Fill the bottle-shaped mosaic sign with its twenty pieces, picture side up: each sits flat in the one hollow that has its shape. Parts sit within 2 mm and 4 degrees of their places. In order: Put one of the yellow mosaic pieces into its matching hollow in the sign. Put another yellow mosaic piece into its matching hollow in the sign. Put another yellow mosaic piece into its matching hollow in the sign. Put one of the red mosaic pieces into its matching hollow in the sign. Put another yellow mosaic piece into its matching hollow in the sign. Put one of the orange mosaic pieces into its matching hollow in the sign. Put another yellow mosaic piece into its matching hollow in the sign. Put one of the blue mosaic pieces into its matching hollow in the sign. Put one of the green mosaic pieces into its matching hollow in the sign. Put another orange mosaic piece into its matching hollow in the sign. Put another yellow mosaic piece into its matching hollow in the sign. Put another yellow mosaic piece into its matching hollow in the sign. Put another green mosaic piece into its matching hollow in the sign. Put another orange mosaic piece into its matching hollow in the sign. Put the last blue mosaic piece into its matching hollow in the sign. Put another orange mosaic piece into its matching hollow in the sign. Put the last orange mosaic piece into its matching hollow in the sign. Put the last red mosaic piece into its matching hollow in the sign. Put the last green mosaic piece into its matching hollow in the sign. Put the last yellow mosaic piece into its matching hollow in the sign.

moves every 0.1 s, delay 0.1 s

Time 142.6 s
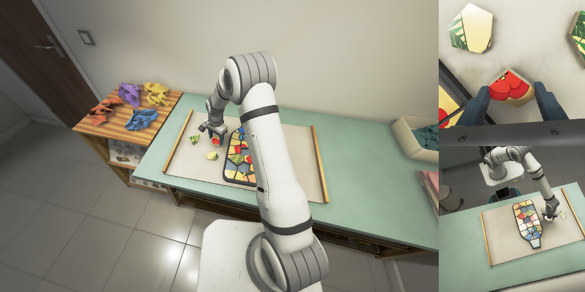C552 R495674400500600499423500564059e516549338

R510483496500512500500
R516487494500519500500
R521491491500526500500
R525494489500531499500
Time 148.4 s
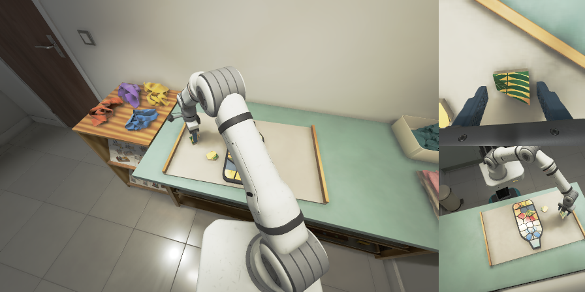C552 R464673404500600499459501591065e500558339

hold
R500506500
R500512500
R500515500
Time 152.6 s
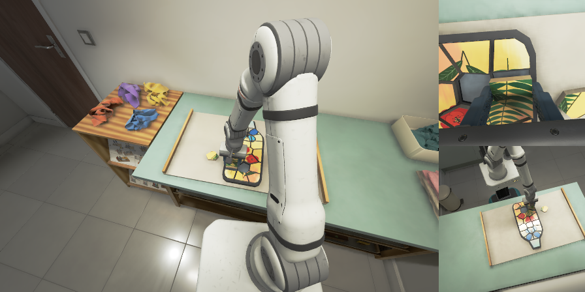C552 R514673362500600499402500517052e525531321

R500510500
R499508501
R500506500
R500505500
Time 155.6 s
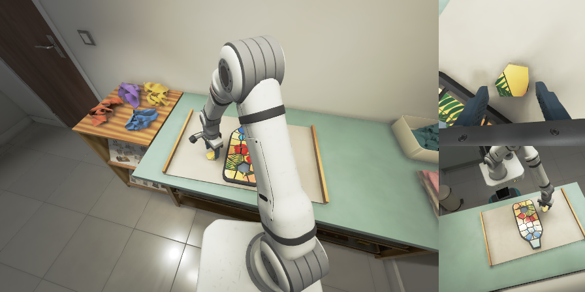C552 R490673378500600500440500580063e513539327

R500506500
R500510499
R500512499
R500511500
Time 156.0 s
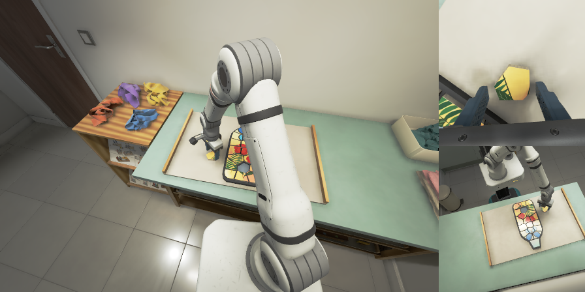C552 R490676377500600500440500580063e512541329

R500509500
R500506500
hold
R500501500
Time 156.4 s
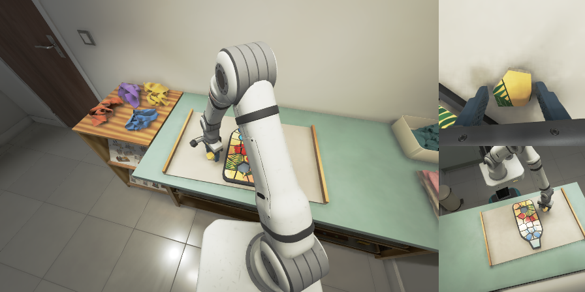C552 R490679378500600500440500580063e512542331

R500501500500500500471
hold
hold
hold
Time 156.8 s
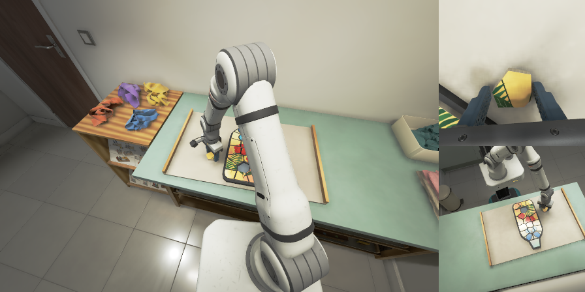C552 R490679378500600500440500580052e512543331

hold
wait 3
R500492500
R500484499500501500500
R502479498500504500500
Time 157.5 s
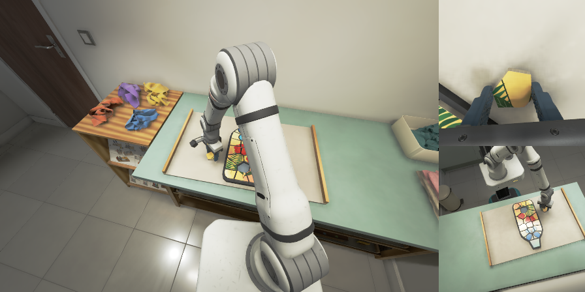C552 R490677378500600500440500580051e512541329

R504479498500507500500
R508482497500514500500
R511487495500521500500
R515491493500529500500
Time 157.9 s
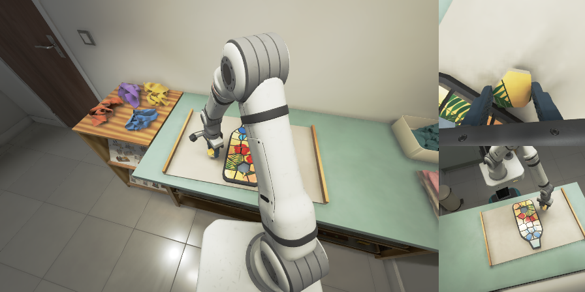C552 R493669376500600500454500589051e516535324

R518495492500534500500
R520498491500537500500
R520499491500538500500
R520499490499537500500
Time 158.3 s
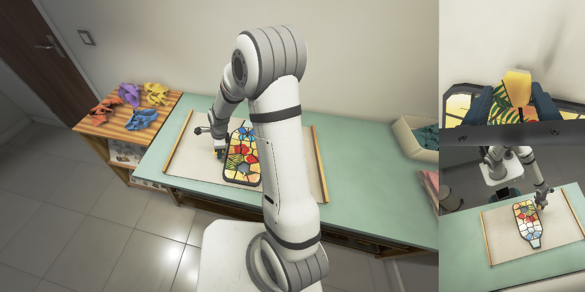C552 R501668373500600500504500600051e520532322

R520500490499537500500
R520500491500538500500
R520500491500538499500
R520500491500537499500
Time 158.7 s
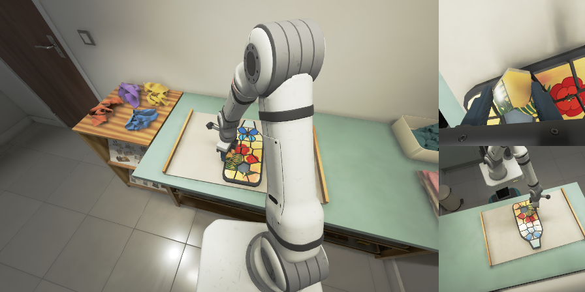C552 R509667369500600500557501582051e525530320

R520500491500537500500
R520499491500538500500
R520499491500538500500
R519502490500537500500
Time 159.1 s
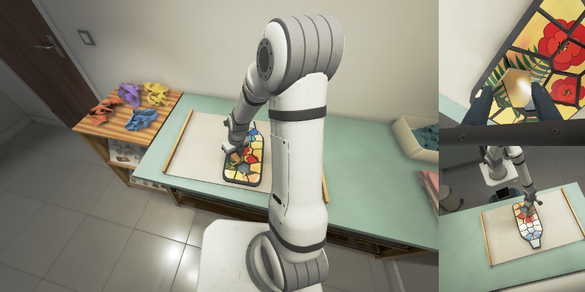C552 R518667365500600500593500538051e529528318

R519503491500536500500
R516505492500531500500
R513507494500525500500
R509508496499517500500
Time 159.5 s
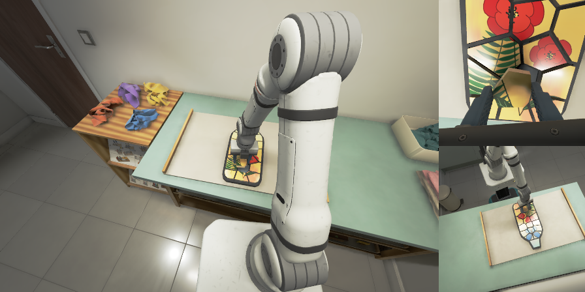C552 R526669361499600500599501489051e533528319

R505507498500510500500
hold
hold
hold
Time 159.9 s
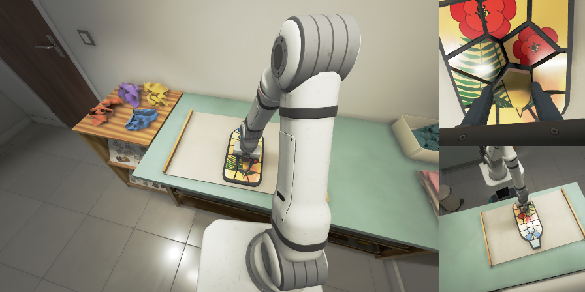C552 R528672361499600500597500476051e534529320

R500503500
R500507500
R500508500
R500507500
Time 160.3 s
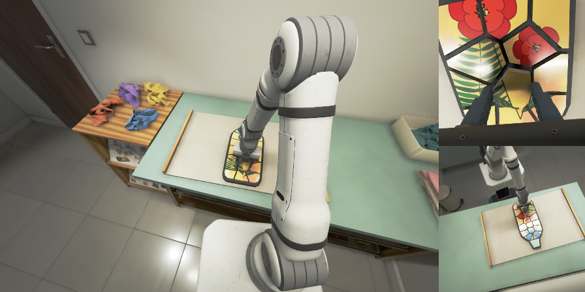C552 R528674361500600500597500476051e533530322

R500506500
R500504500
hold
R500500500
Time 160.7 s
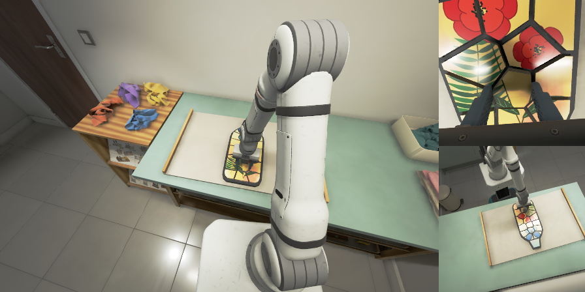C552 R528676361500600500597500476051e533532324

R500500500
R500501500500500500514
R500500500500500500506
hold
hold
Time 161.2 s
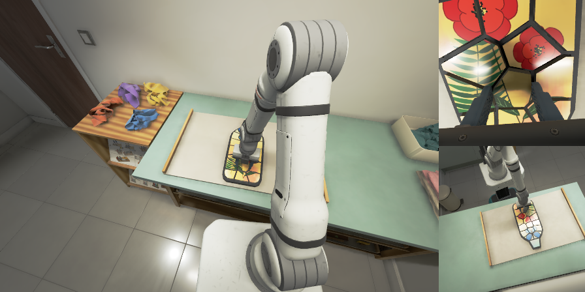C552 R528676361500600500597500476061e533532324

hold
hold
hold
hold
R500492499
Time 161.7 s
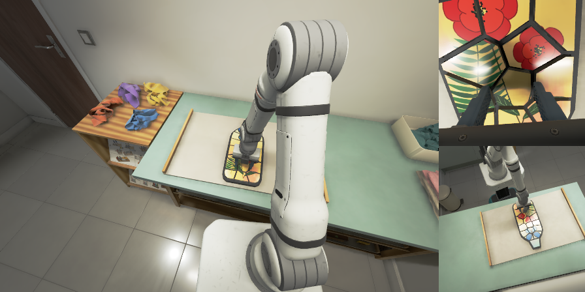C552 R528676361500600500597500476057e533532324

R501483499
R504474500500501500500
R509469501500503500540
R517467502500505500540
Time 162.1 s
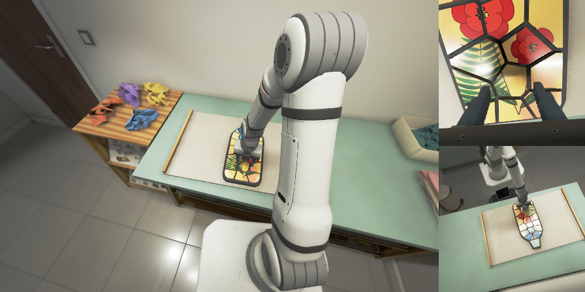C552 R530666361499600500597501474060e535526315

R525468503500507500540
R534469505500509500540
R540471506499511500533
R543473505499512499500
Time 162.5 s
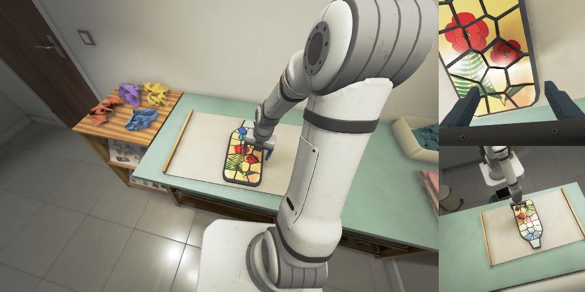C552 R543652363499600500592501462096e542521305

R544475506500512499500
R544478506500512499500
R543481506500512500500
R537485505500511500500
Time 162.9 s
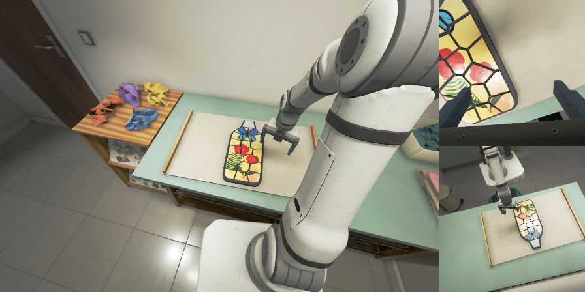C552 R562643366499600500584501445110e548519300

R529489504500508499500
R519492502500505499500
R511495502500503499500
R505498501
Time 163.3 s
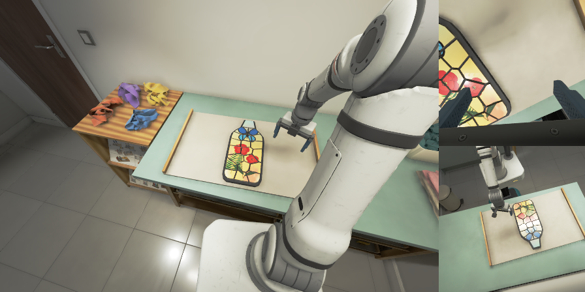C552 R571639367499600500579501438110e551519299

hold
hold
hold
hold
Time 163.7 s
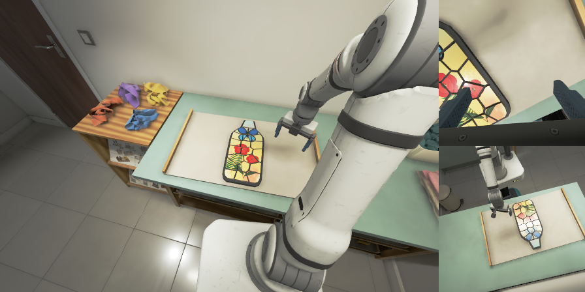C552 R572639367500600500578500438110e551519299

hold
hold
hold
hold
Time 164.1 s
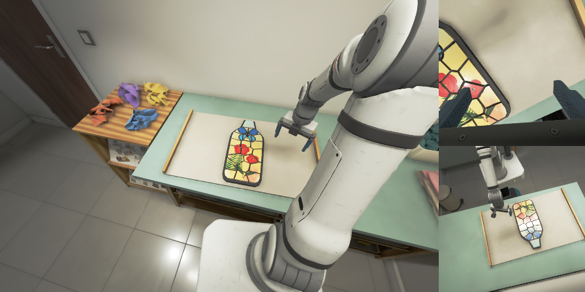C552 R572639367500600500578500438110e551519299

done
